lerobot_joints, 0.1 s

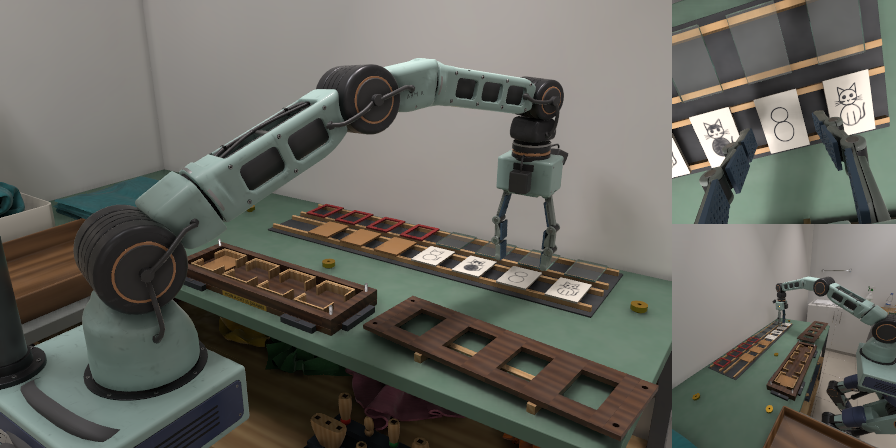R joints 18 61 -6 41 6 78 -22, 672 -231 66, 1 0 -100, 0 -100 0, 70. Torso joints 258. Base. Camera -336 -601 512, 73 58 -35, 61 -79 -3
{"j1.pos": 17.7, "j2.pos": 60.5, "j3.pos": -6.4, "j4.pos": 40.9, "j5.pos": 6.1, "j6.pos": 78.3, "j7.pos": -22.0, "grip.pos": 51, "t1.pos": 258.0, "forward.pos": 0.0, "left.pos": 0.0, "turn_left.pos": 0.0}

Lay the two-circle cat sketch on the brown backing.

{"j1.pos": 17.4, "j2.pos": 61.7, "j3.pos": -6.5, "j4.pos": 40.3, "j5.pos": 5.8, "j6.pos": 78.4, "j7.pos": -21.7, "grip.pos": 51, "t1.pos": 257.9, "forward.pos": 0.0, "left.pos": 0.0, "turn_left.pos": 0.0}
